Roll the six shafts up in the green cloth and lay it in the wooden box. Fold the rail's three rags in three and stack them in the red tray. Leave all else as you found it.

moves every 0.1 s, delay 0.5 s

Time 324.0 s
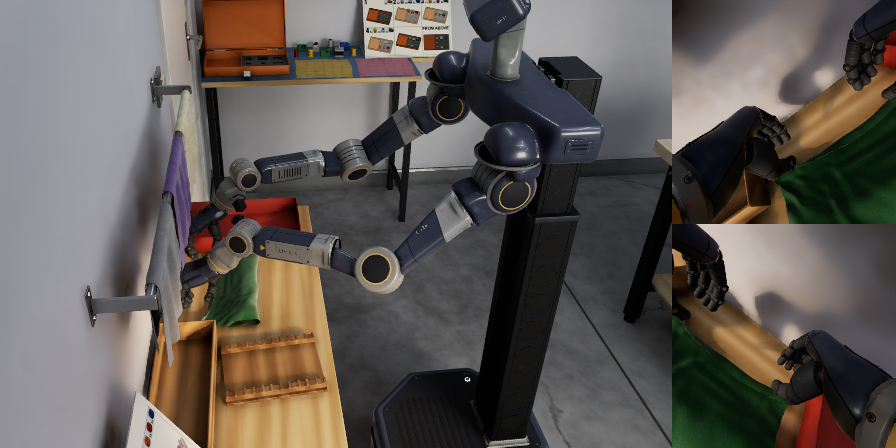C533 R415749602498599487404495474026t515526624i521567626m504567625r488568621l472570609e511706653 L419749561495599512600505497026t515474624i521433625m504433625r487432621l473430609e522702524

R520494496502494500500 L520495506498506499500
R518497497501495499500i500500499 L518497505498505500500
R517500498501496499500 L517500505499504500500
R517501499501497500500 L517501504499503499500
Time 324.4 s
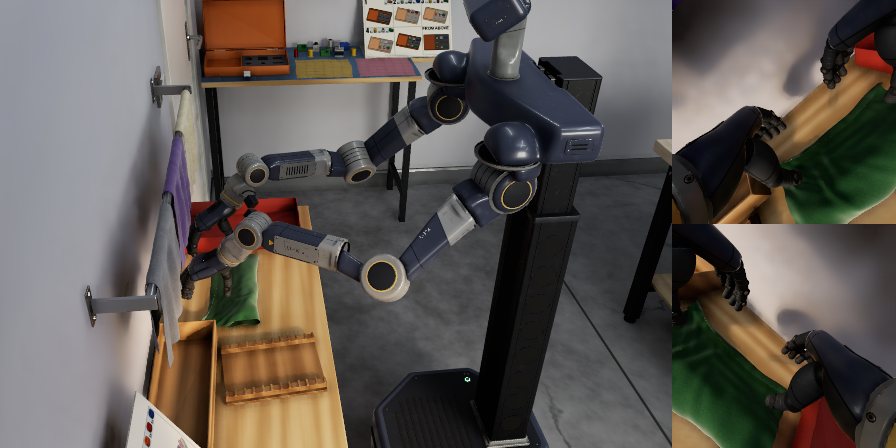C533 R424745600499600491407496465082t515499624i521596626m504595626r487592622l472598606e514710656 L427744564497599510599505487083t515502625i521403625m504405626r488408622l472403606e526704519

R517501499501497500500 L517502503499503499500
R516502500 L515501503
R514502500500498500500 L513501503500502500500
R511501500 L510501503
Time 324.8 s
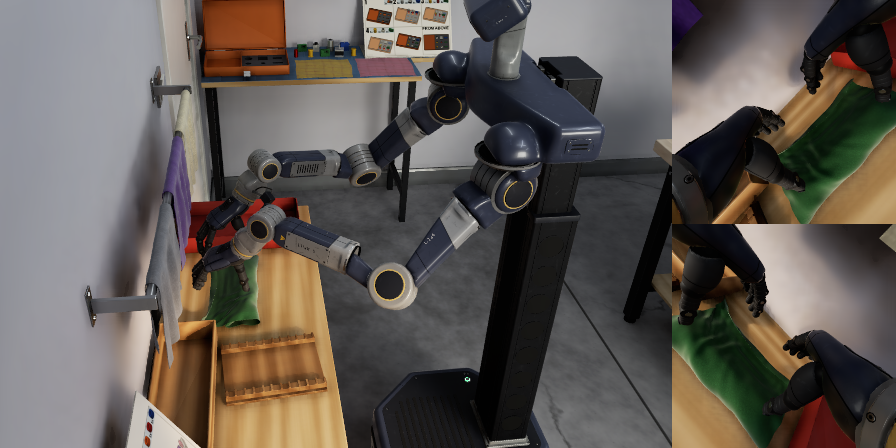C533 R432743598500600493410497457090t515494624i521599626m504599626r487599622l472600605e518713658 L436743566497600507598504479091t515506625i521401625m504401626r487400622l472401605e529708517

R507501500501499500500 L507501502
R504500500 L504501500500501500500
hold
L501499500
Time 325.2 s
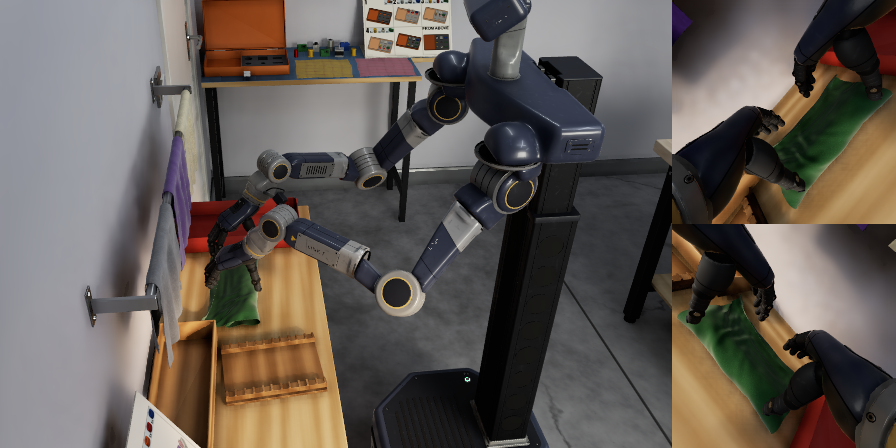C533 R439744598500600494411497454090t515494624i521599625m504599626r487599622l472600605e522716659 L442743568498600506597503475091t515506625i521401625m504401626r487400622l472401605e533711516

hold
hold
hold
R500501500 L501501500
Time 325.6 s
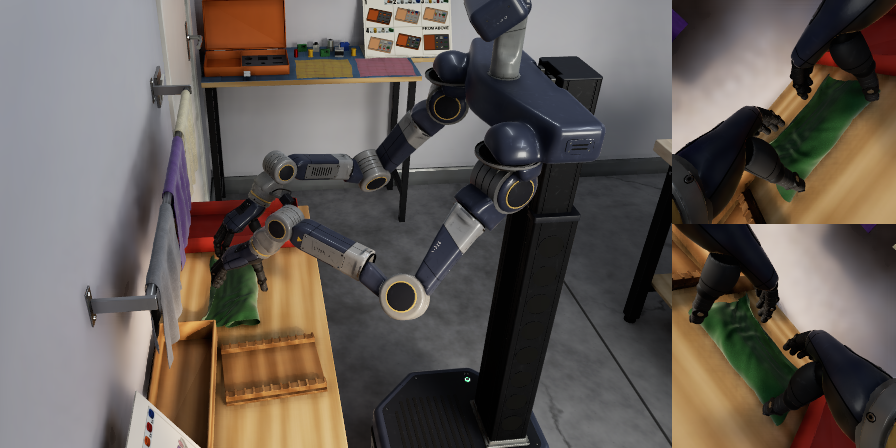C533 R441744598500600495412497452090t515494624i521599625m504599626r487599622l472600605e523717659 L444744568498600506596503473091t515506625i521401625m504401626r487400622l472401605e534712516

R500504500 L501504500
R501508500 L501509500e499499499
R501511500 L501512500e500500499
R501514500 L500513499
R501516500 L501515500
R501516500 L501516501
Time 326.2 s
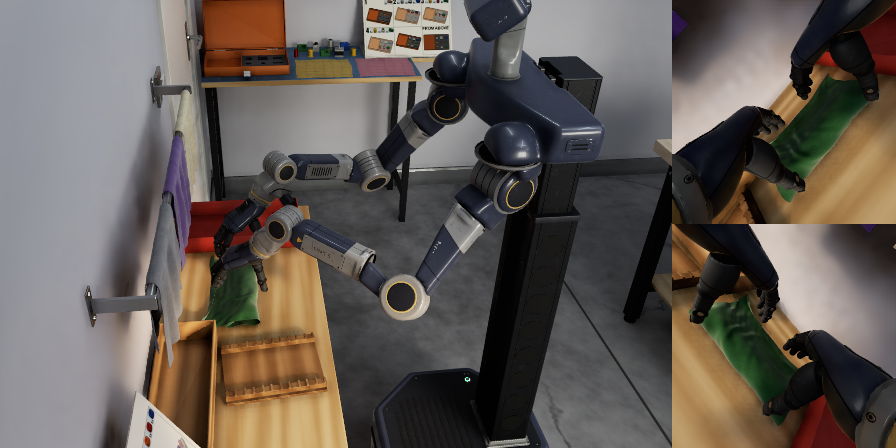C533 R441745598500600495412497452090t515494624i521599625m504599626r487599622l472600605e523717659 L444745568498600506596503473091t515506625i521401625m504401626r487400622l472401605e534712516

R500515500 L501516500
R500515500 L500514500
R501513500 L500513500
R501509500 L501509500
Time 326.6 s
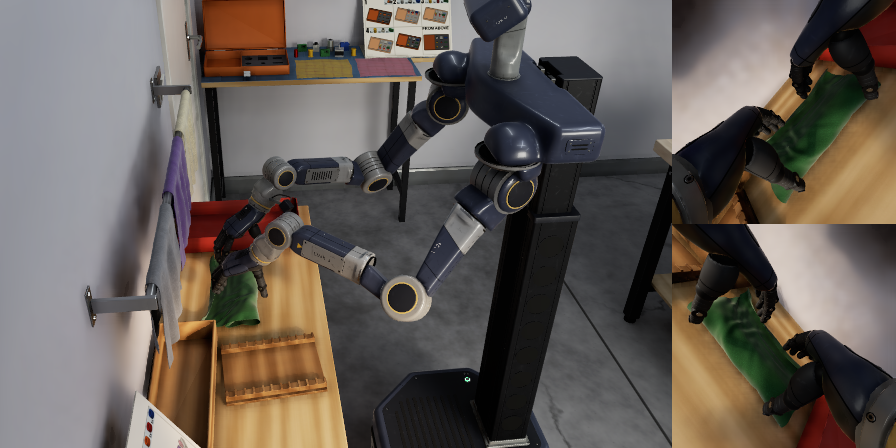C533 R441749598500600495412497452090t515494624i521599625m504599626r487599622l472600605e524718659 L444749568498600506596503473091t515506625i521401625m504401626r487400622l472401605e535712515

R501505500 L501505500
L501502500
hold
hold
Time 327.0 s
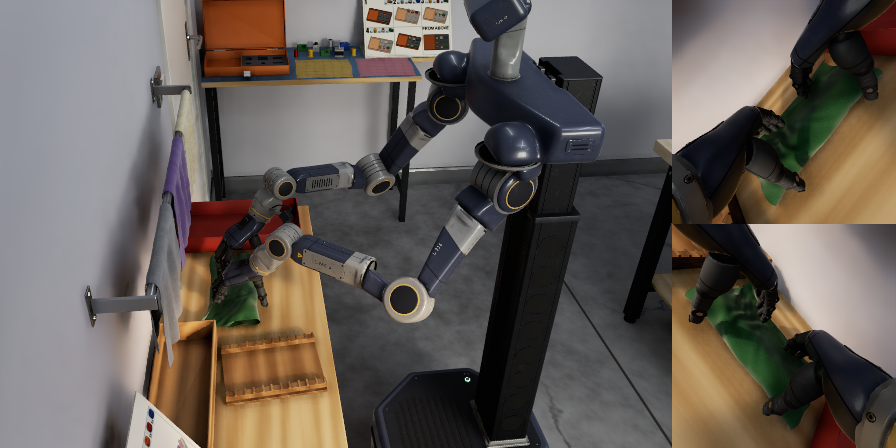C533 R440757598500600495412497452090t515494624i521599625m504599626r487599622l472600605e527720658 L444757568498600506596503473091t515506625i521401625m504401626r487400622l472401605e537714517

Lt501499499
hold
Rt500508500i500490501m500492500r500492500l500493503 Lt500493500i500509500m500508500r500509500l500507503
Rt500512500i500486501m500489500r500488500l500490504 Lt500487500i500512500m500511500r500512500l500510504
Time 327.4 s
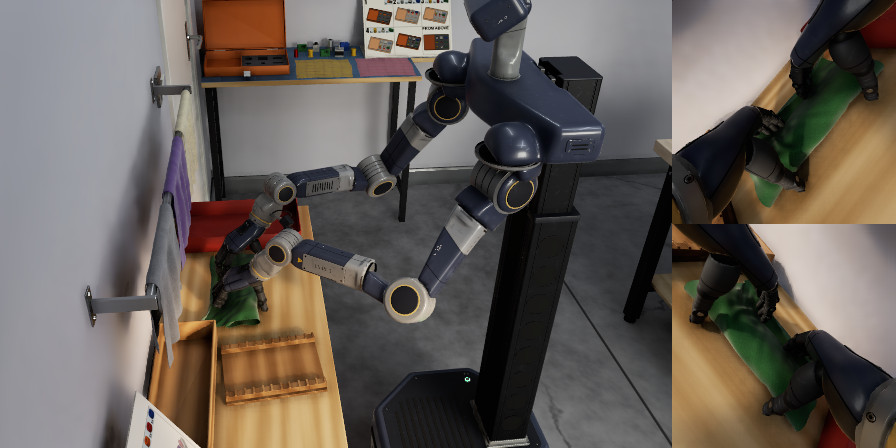C533 R440759598500600495412497452090t515494624i521599625m504599626r487599622l472600605e527720658 L444759568498600506596503473091t515506625i521401625m504401626r487400622l472401605e537715517

Rt500511500i500488500m500489500r500488500 Lt500486501i500512500m500512500r500512500l500509503
Rt500511500i500490500m500488500r500488500l500490502 Lt500487500i500512500m500512500r500512500l500510501
Rt500512500i500490500m500488500r500488500l500486501 Lt500487500i500512500m500512500r500512500l500514501
Rt500512500i500489500m500488500r500488500l500488500 Lt500488500i500512500m500512500r500512500l500512500
Rt500512500i500489500m500487500r500488500l500490500 Lt500488500i500499500m500512500r500512500l500512500
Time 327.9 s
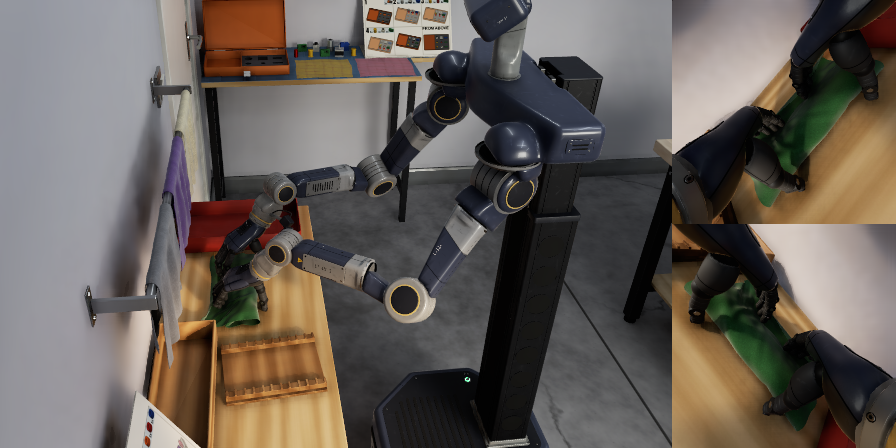C533 R440759598500600495412497452082t515498625i521593626m504595626r487595622l472596607e527720658 L444759568498600506596503473083t515503624i521406625m504405626r487406622l472405607e537715517

Rt500499500i500501500m500487500r500488500l500489500 Lt500501500i500499500m500513500r500512500l500511500
Rr500488500l500488500 Lt500495500i500503500m500503499r500499500l500498500
Rt499513499i500495499m500496498r500504500l501503500 Lt500481498i500510499m500506497l500495500
Rt500528497i500487498m501495496 Lt501467495i499516498m500508496r500495500
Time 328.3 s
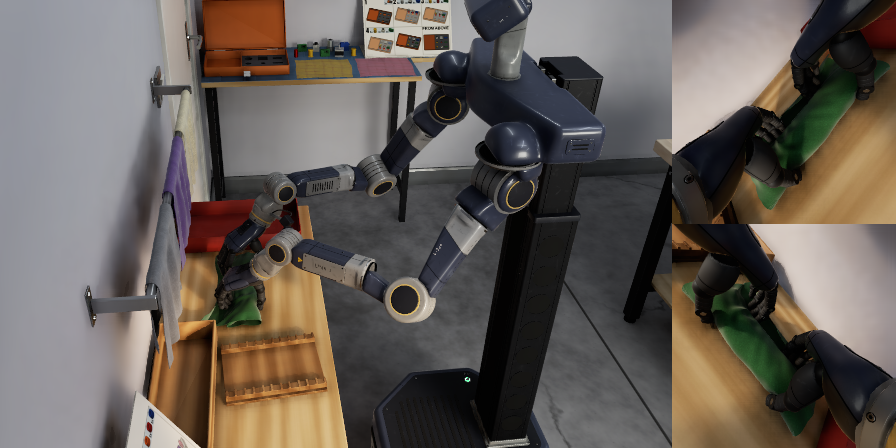C533 R441759598500600495412497452061t515507624i521584626m504580626r487579622l472580610e527720658 L444759568499600506596503473059t515493624i521416626m504421626r487422622l473421609e537715517

Rt501538494i499482497m501491496 Lt501464493i499518497m500511496r500499500l500499500
Rt501536494i499482498m501489497r500501500l500500499 Lt501466493i500519497m501512497r500502500l500502500
Rt500534493i500481497m500487497r500497500l500497500 Lt500468493i500520497m501513497r500504500l500503500
Lr500503500l500503500
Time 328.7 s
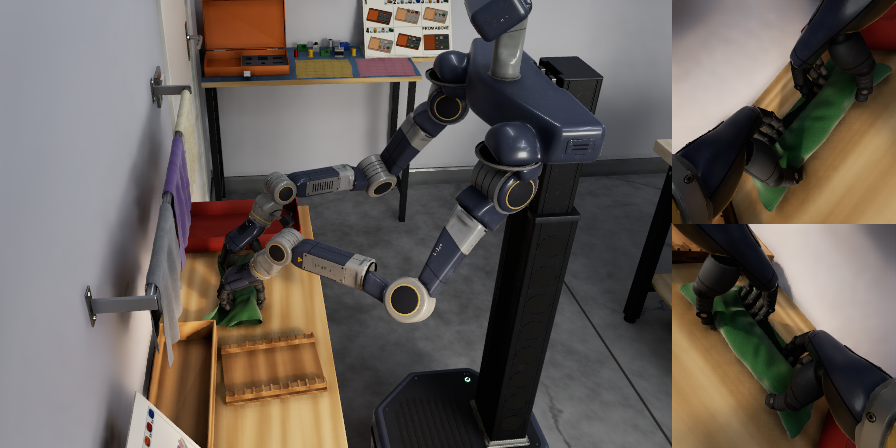C533 R440759598499600494412497452060t516504624i521584626m504573627r487565622l472566610e527720658 L444759569498600507596504473057t516493624i521418626m504425626r487430622l473428609e537715518

Ri500480497
hold
Rt500521493i500483497m501489498r500493500l500493500 Lt500478493i500517496m500511498r500507500l500507500
Rt500518494i500484497m500490499r500492500l500492500 Li500517497m500510499r500508500
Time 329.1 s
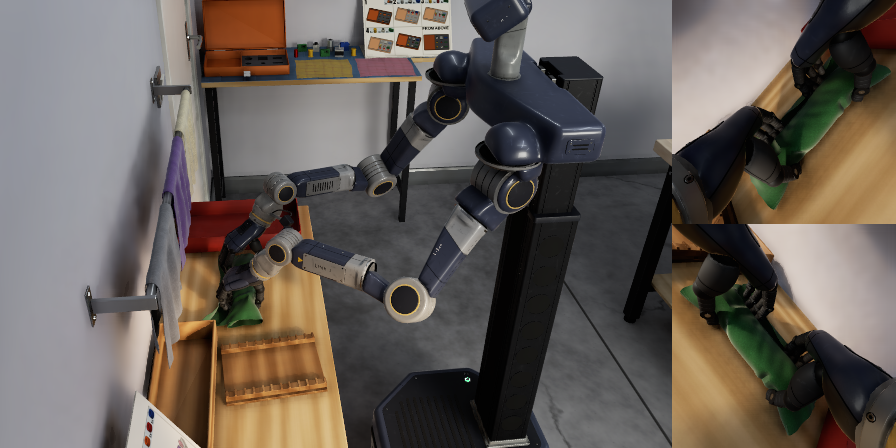C533 R440759598500600494412497453052t518512624i520582625m504575626r487572622l473574609e527720658 L444759568498600506596503474051t518487624i520418625m503424626r487427622l473425609e537715518

Rm500490499 Ll500506500
Rt500520493i500483496m500489498r500496500l500496499 Lt500480493i500518496m501510498r500504500l500504500
Rt500521492i500482495m501488497r500496500l500497500 Lt500478492i500519495m501511497r500503500l500504500
Rt500522492i500482495l500497500 Lr500503500
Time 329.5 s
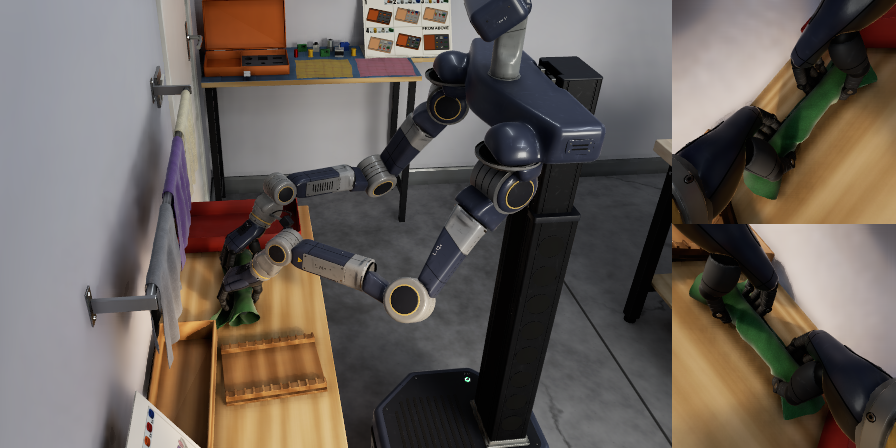C533 R440760598500600495412497453020t518532621i520571624m504565623r487569622l473571610e527720658 L444760568499600506596503473022t518468622i520428624m504434623r487430622l473428609e537715518

Ri500481495m501488496r500497500 Li500519495m500511497l500502500
Rt500524491l500498500 Lt499477492r500502500l500502500
Rm500488496l500498500 Lt499476491i500519495m500511497r500502500
Rt500525491i500481495m500487496r500498499 Lt499475490m501511496r500502500l500502500
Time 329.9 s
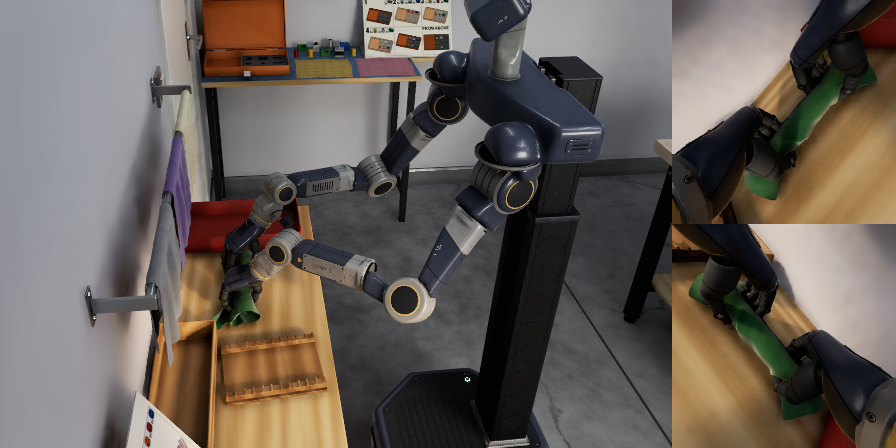C533 R440759598500600494412497452020t518531622i520570625m504562625r487561622l473563609e527720658 L444759569498600506596503473020t519468622i520430625m504437625r487438622l473436609e537715518

Li499520494m501511496r500502500
Ri499480494l500499500 Lt499474490
Rt500526490i499480494m501487495r500498500l500498500 Lm500512496r500502499l500501500
hold
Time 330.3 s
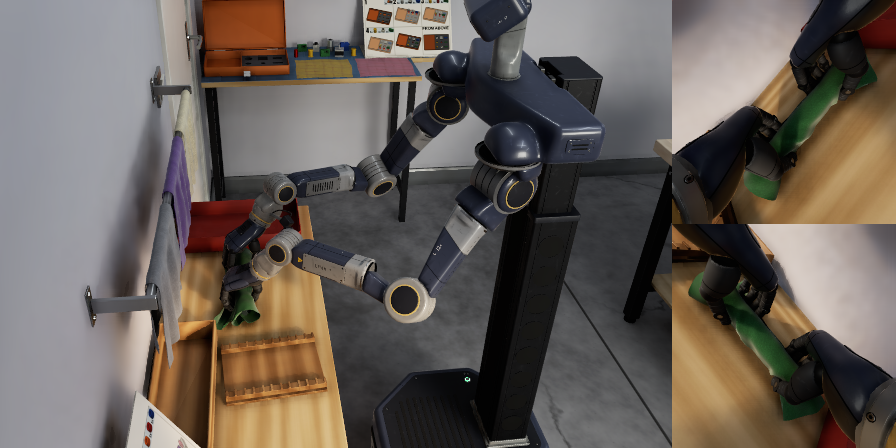C533 R440759598499600495412497452019t518531623i521569625m504561626r487558622l472560609e527720658 L444759569498600506596503473019t519469623i521431625m504439625r487441622l473440609e537715518

Rm501487495 Li500520494l500501500
Lt499474490r500502500
hold
R501502501499500500500i500480494 Lt499473490
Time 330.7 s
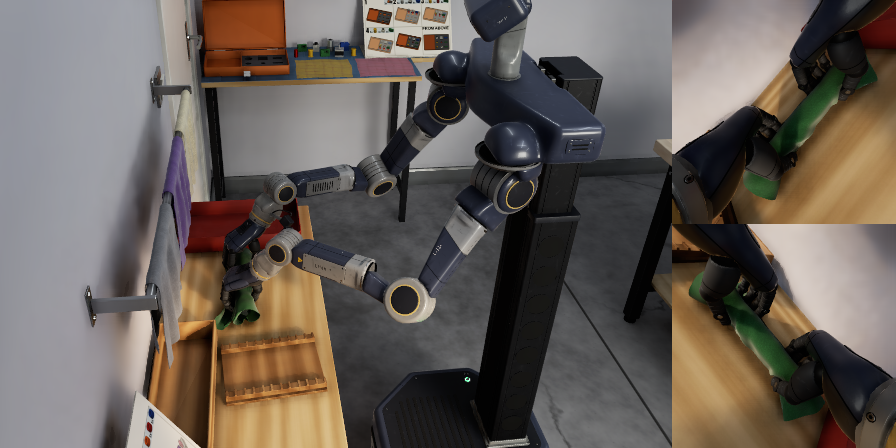C533 R440759598499600494412497452019t518530623i520568626m504561626r487557622l472558609e527720658 L444759569498600506596503473019t519469623i520432625m504439625r487442622l473441609e537715518

R501502501499500501500 L501501499500500502500i500520494
R502502501499500503500t500527490 L502501499501500503500m501512496l500501500
R502502501498499504500m500487495 L502501498501500504500i500520494
R502502501498499503500r500498500e506503505 L501502499501500505500
R502502501498500503500 L501502499501500504500
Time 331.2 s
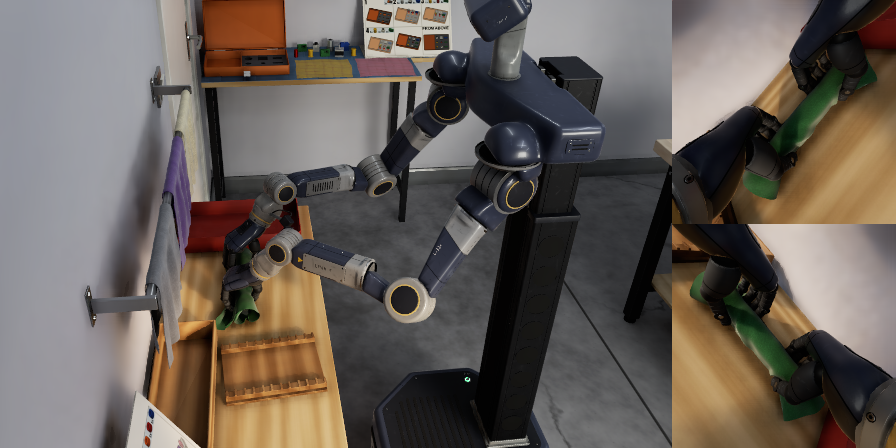C533 R440759598499600494412497452019t518530623i520568626m504561626r487556622l472557609e527720658 L444759569498600506596504473018t519469623i520432626m503440625r487444622l473442609e537715518

R501502501i499481494 L501502499501500502500r500501500l500501500
Lt499472489m501511495
Rl500499500
Ri500481494
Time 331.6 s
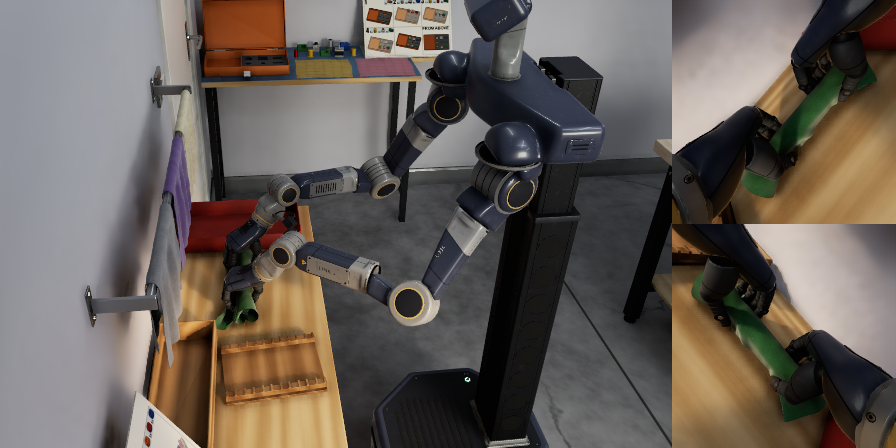C533 R440759598494599491413491452018t518530623i521567625m503559626r487555622l472557609e530722659 L444759569492599508596509473017t519469623i521433626m503442626r487444622l473443609e540717517

Li500520494r501502499
hold
Lm502511496
Lr500501500
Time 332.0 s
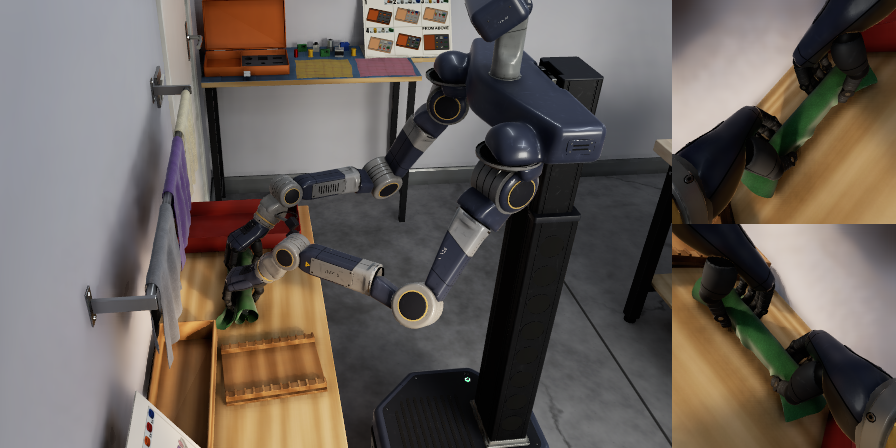C533 R440759598492599490413489453017t518531623i520566625m503558625r487554622l472556609e531723659 L444759569491599508596511474016t519468623i521433626m503442626r487445622l473444609e541718517

L501501499
R501500501 L501499499i498521493m500512495
R501498501 L501498500
R501496501 L501496499
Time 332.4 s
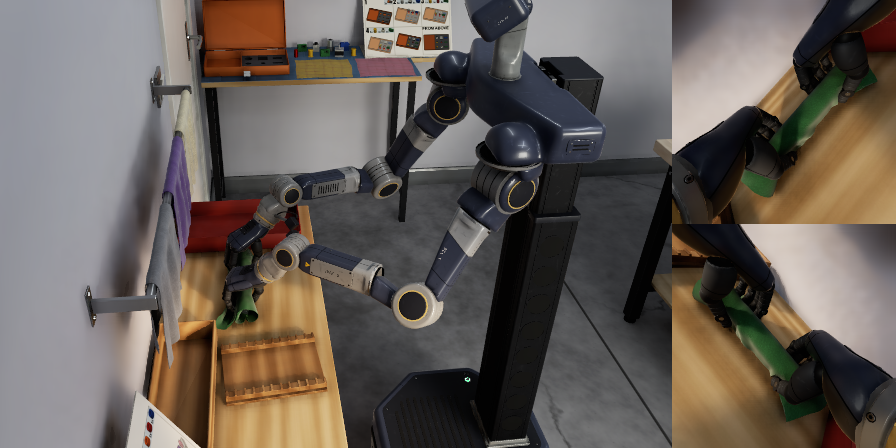C533 R440759598493599490413489453016t518531623i520566625m503558625r487554622l472556609e531723659 L444759569491599508596511474016t520468623i522433626m503442625r488445622l473444609e541718517

R501494501i500481494 L501493499
R500492502t500527489m501488495 L501492499
R500491502 L500491499l500501500
R500492501 L500492499r500501500
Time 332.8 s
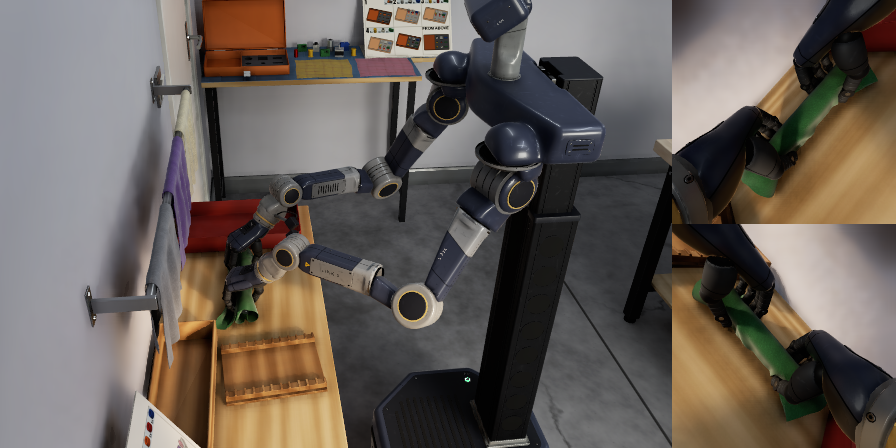C533 R440759598493599490413489453016t518531623i520566625m503558625r487554622l472556609e531723659 L444759569491599508596511474016t520468623i521433626m504442626r488445622l473444609e541718517

R500492501 L500492499
R501493501r500499500 L501493499
R501494501 L501495499
L501496499
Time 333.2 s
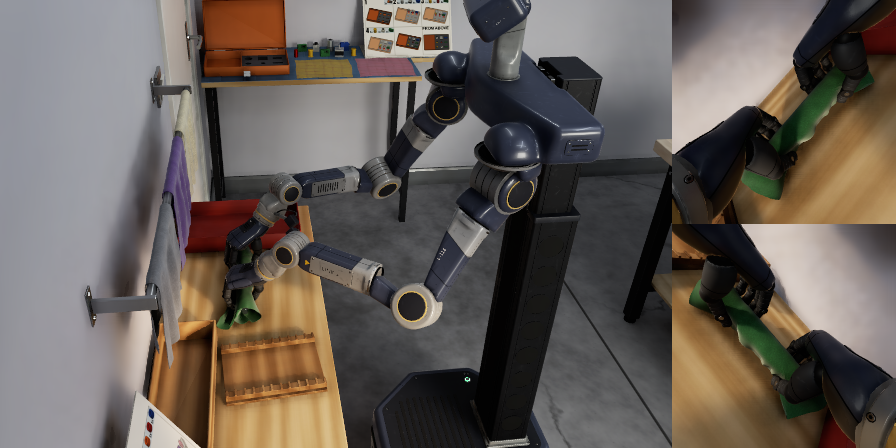C533 R441757598493599490413489453015t519532623i520566625m503558626r487554622l472556609e530723659 L444757569491599508596511474015t520468623i520433626m503442626r488446622l473444609e541717517

Rl500499500
R500497501
hold
hold
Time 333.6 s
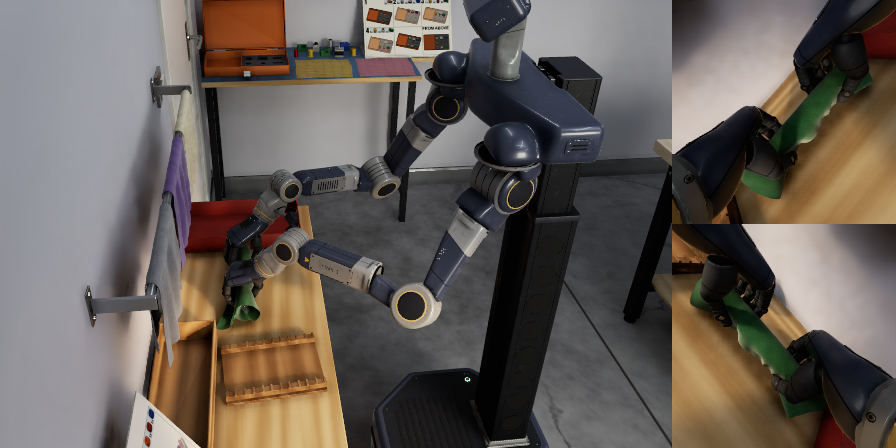C533 R441755598493599490413489453015t519532623i520566625m503558626r487554622l472556609e530722660 L444755569491599508596511474015t520468623i520433626m503442626r487446622l473445609e540717517

R501496501 L500496499500500501500
R501494501 L501494499
R501491502i500480494 L502491499
R502489502 L502489499
R502487502499501501500 L502487499501499501500
R502485502t500527490m502488496 L502485499
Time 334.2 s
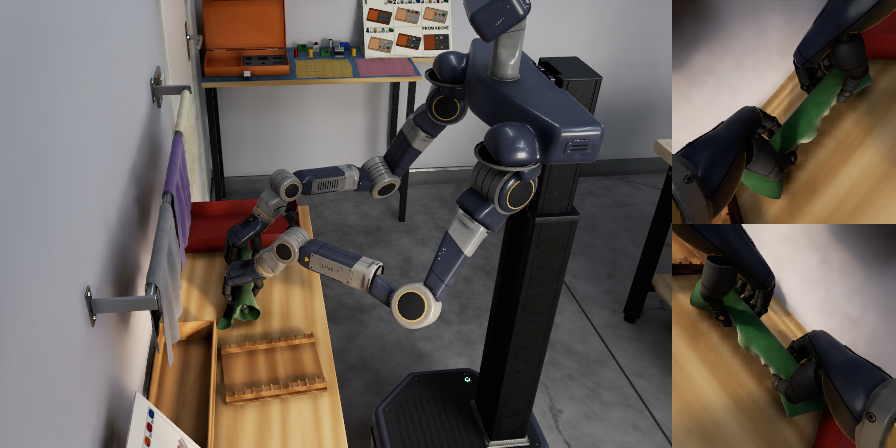C533 R441755598493599490413489453015t519532623i520566625m503558626r487554622l472555609e530722660 L444755568491599508596511474015t520468623i520433626m503442626r487446622l473445609e540717517

R503485502499501500500 L503485499501499500500
R503484502499501500500r500499499 L503485499501499500500e496495496
R503485501499501500500t500527489i499479493m501487494r500498499l500499500 L503486499501498501500
R503486501 L503486499
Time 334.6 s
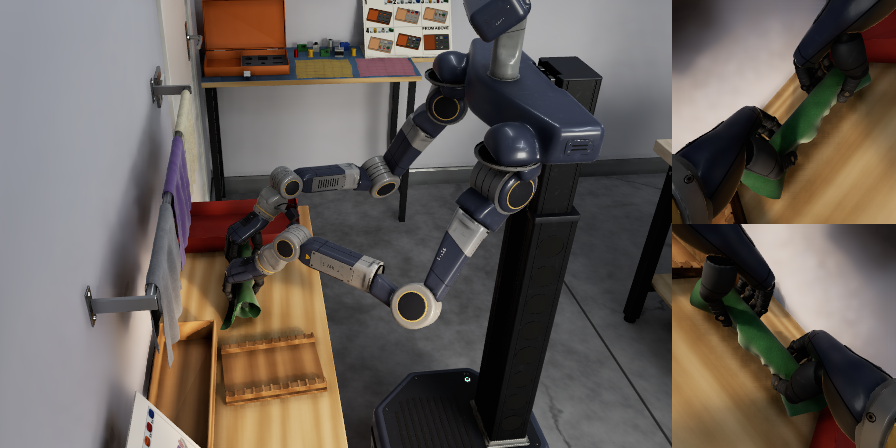C533 R441752598493599490412489453015t519532623i521566626m503558626r487554622l472555609e530722660 L444752569490599508596511474015t520468623i520434626m503442626r487446622l473445609e541717516

R504488501499501500500 L505488499501499500500
R505488502498502501500t500526490i500480494 L506488499501498500500
R508488502 L507489500501498501500
R509488503499502500500 L509488500502498501500
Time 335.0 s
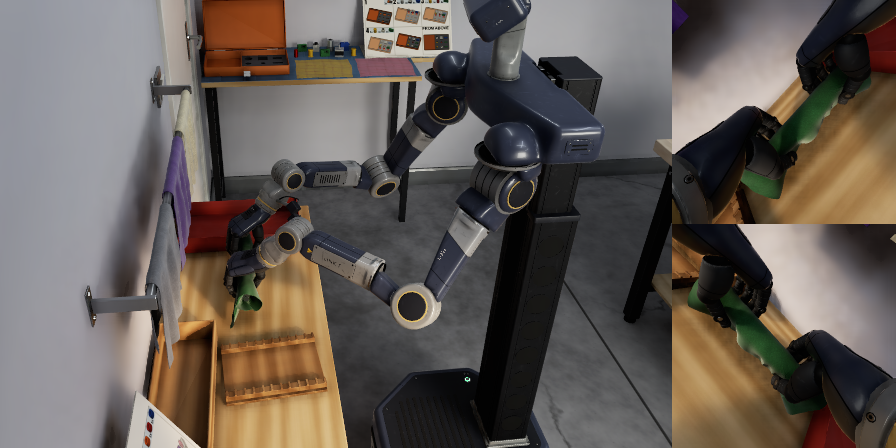C533 R442747598493599489412488455014t519532623i521566626m504557627r487554622l472555609e530722660 L445747569490599510596512476015t519468623i520434626m503442626r487446622l473445609e540716515

R510488502498503500500r501497500 L510488500502498501500r500502499
R510488502498503500500t500525491i500481494m501487495 L510489499502497501500
R510489502498502500500l500499500 L511490499502497500500
R510491503498502500500i499482494 L510490500502497500500t500472489
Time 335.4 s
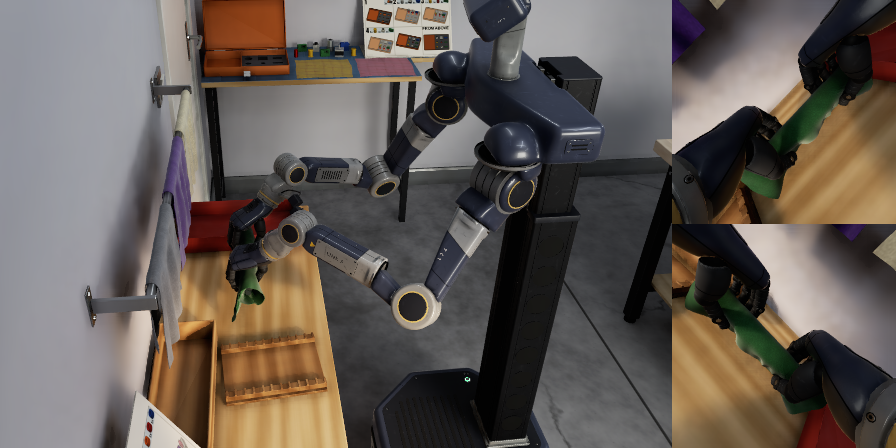C533 R444743598492599488411488457014t519532623i520565626m504557627r487554622l472554609e531722660 L447743569490599510597512478015t519468623i520434626m503442626r487445622l473445609e541717515

R509491502498502500500t499525491 L509491500
R508492502498502500500t499524492 L508492499501498501500
R506494502t500523492i499483495m501488495 L506494499
R504495502 L504496499501499500500
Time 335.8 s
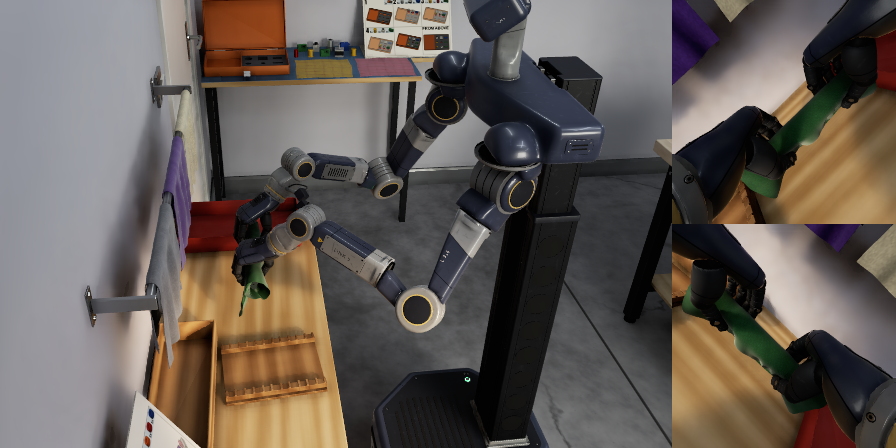C533 R448739599492599486409487460014t519532623i521565626m504557627r487553623l472554610e533724660 L451739569489599513597514482015t518468623i520434626m503442626r487445622l472445610e543718515

Ri500484495l501498499 L502497499
Rt499523493
R501498501500501500500t499522493
Rm500489495r500497499
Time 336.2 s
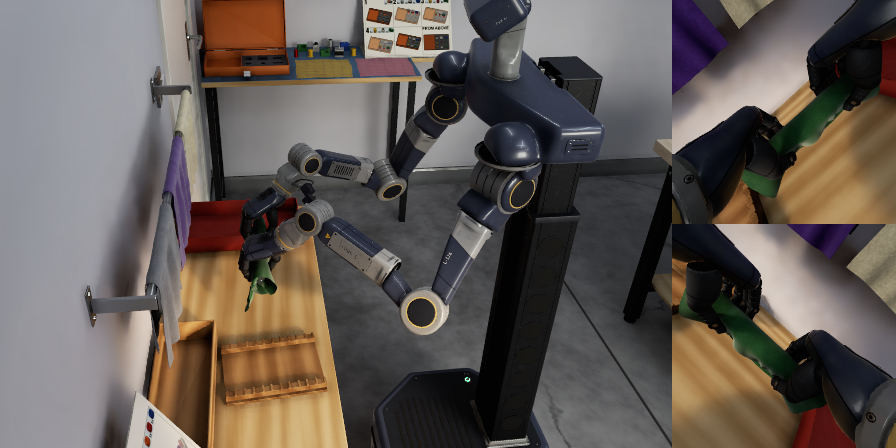C533 R451736599492598484408486463014t518531624i521564626m504557627r487553623l472554610e535725660 L455736570488598514598514485015t518468623i521434626m503442626r487445622l472444610e545719515

R501497501t499522493i499485495
Rt499521493
hold
B500502500
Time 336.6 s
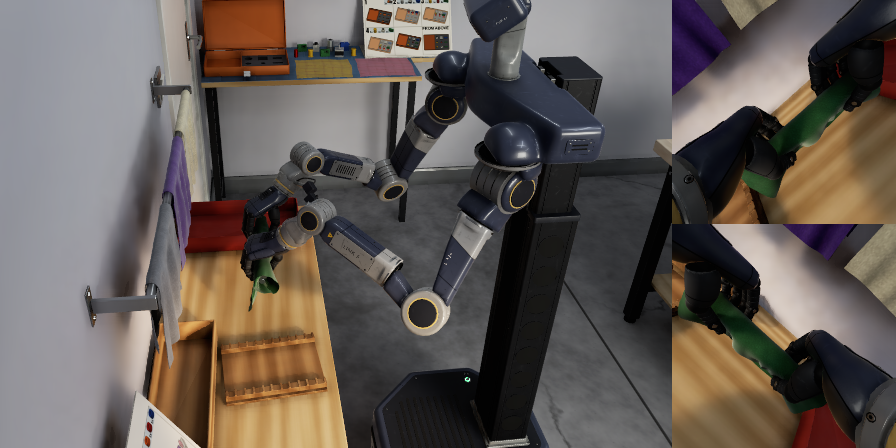C533 R452736599492598484408486463015t518531624i521564626m505556627r487553623l472554609e535725660 L455736570489598514598514485015t518468623i521434626m503442626r487445622l472444610e545720515

Rt499522493 B501503500
B501504500
B501505500
B501506500
B501507500
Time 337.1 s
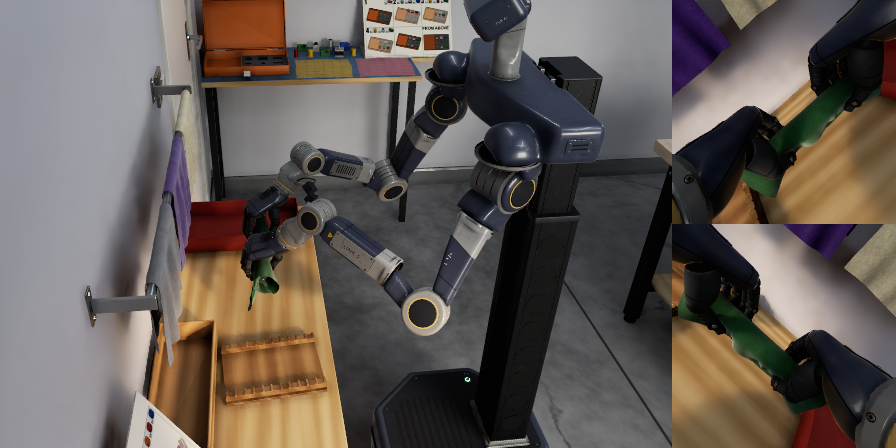C533 R452736599492598484408486463015t518530624i521564626m504556627r487553623l472554609e535725660 L455736570489598514598514485015t518468623i521434626m503442626r487445622l472444610e545720515

B501508500
B502509500
B502509500
B502510500
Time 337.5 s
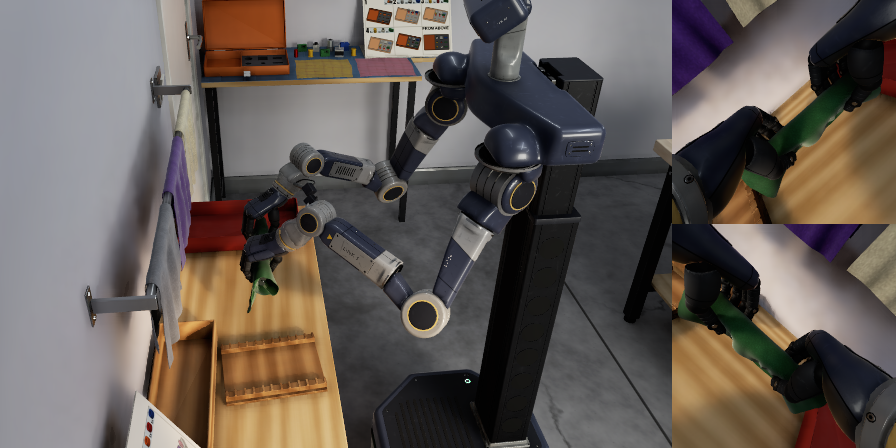C533 R452736597492598484408487463015t518530624i521564626m504556627r487553623l472554609e535725658 L455736568489598514598514485015t518468623i521434626m503442626r487445622l472444610e545720513

B502510500
B502510500
B502510500
B502510500
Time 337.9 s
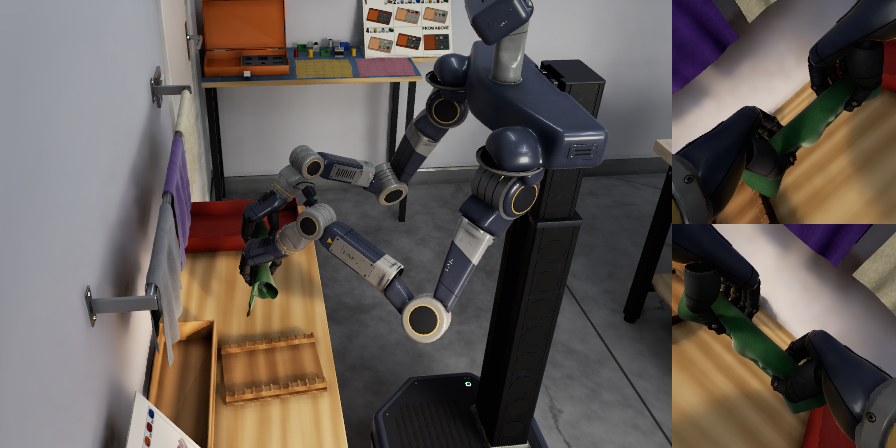C533 R452736593492598484408486463015t518530624i521564626m504556627r487553623l472554609e535725654 L455736564489598514598514485015t518468623i521434626m503442626r487445622l472444610e545720509

B502510500
B502510500
B502509500
B501508500
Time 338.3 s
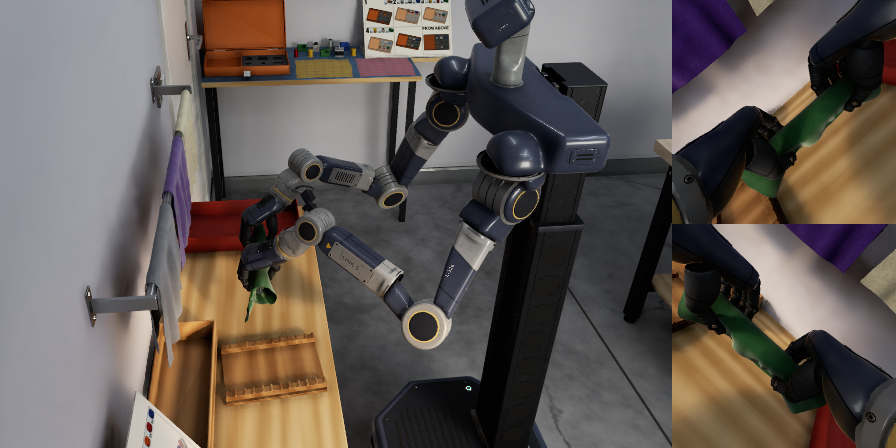C533 R451736589492598484408486463015t518530624i521564626m504556627r487553623l472554609e534725649 L455736559489598514598514485015t518468623i521434626m503442626r487445622l472444610e544720504

B501508500
B501507500
B501506500
B501505500
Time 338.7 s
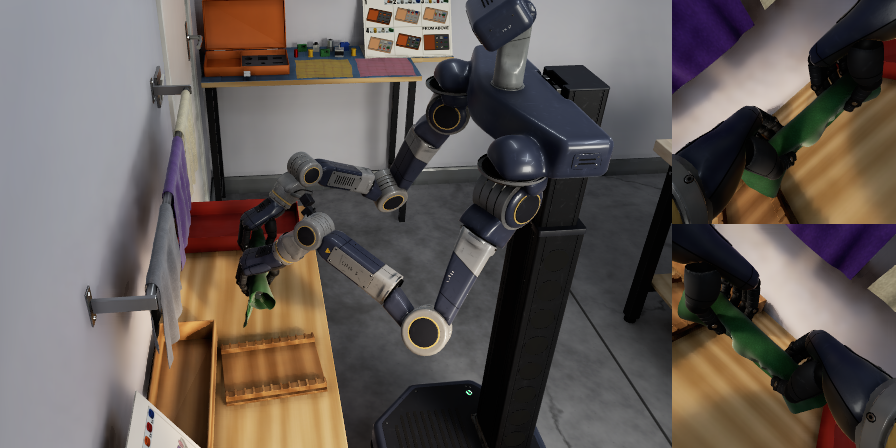C533 R451736584492598484408487463015t518530624i521564626m504556627r487553623l472554609e534725645 L454736555489598514598514485015t518468623i521434626m503442626r487445622l472444610e544720500

B501504500
B501503500
hold
hold
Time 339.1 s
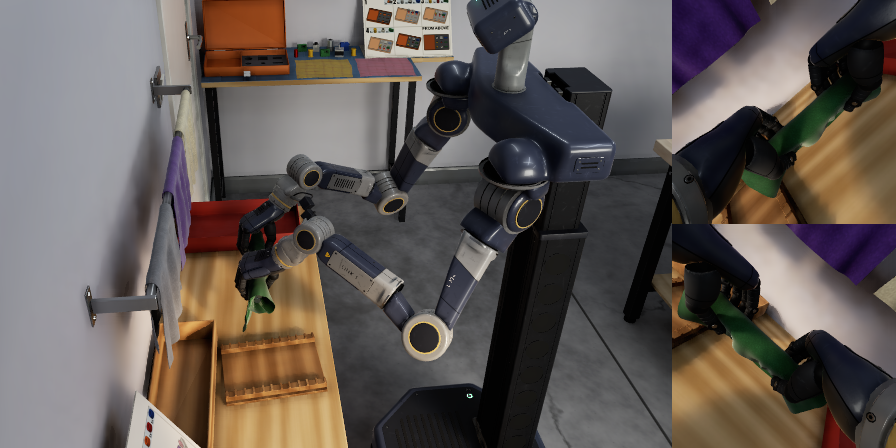C533 R451736581492598484408487463015t518530624i521564626m504556627r487553623l472554609e534725642 L454736552489598514598514485015t518468623i521434626m503442626r487445622l472444610e544720497

B500501500
B500502500
B501504500
B501505500
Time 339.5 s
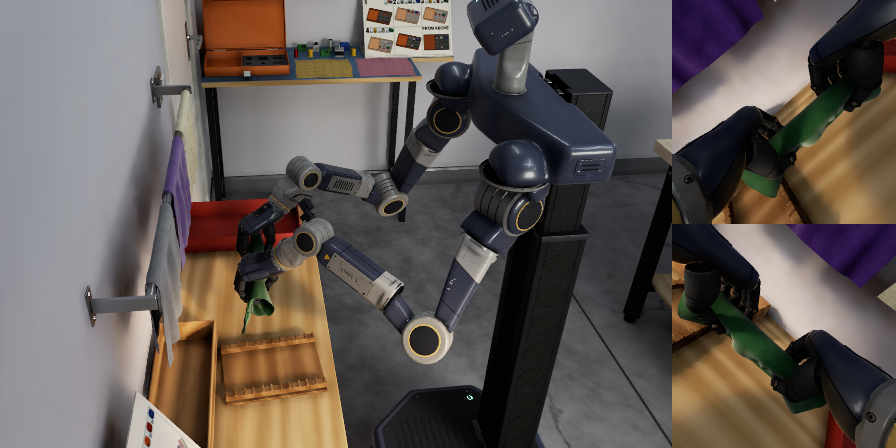C533 R451736580492598484408487463015t518530624i521564626m504556627r487553623l472554609e534725641 L454736550489598514598514485015t518468623i521434626m503442626r487445622l472444610e544720496

B501506500
B501507500
B502508500
B502508500
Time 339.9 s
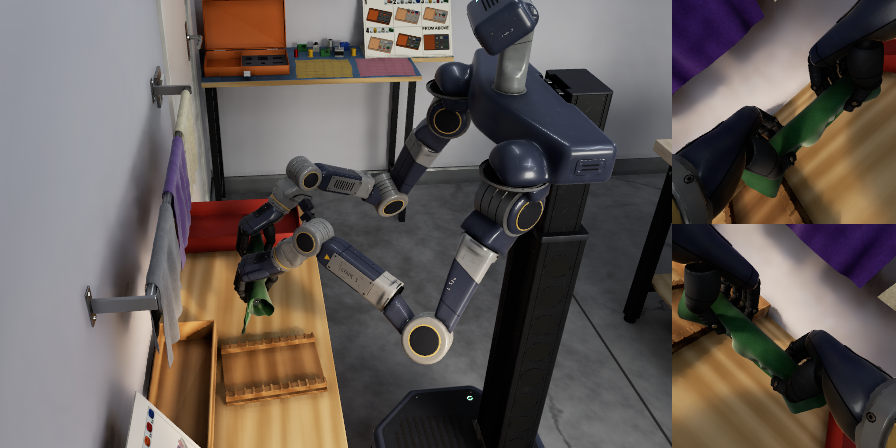C533 R451736579492598484408486463015t518530624i521564626m504556627r487553623l472554609e534725640 L454736550489598514598514485015t518468623i521434626m503442626r487445622l472444610e544720495

R500498501 B502509500
B502510500
B502510500
B502510501
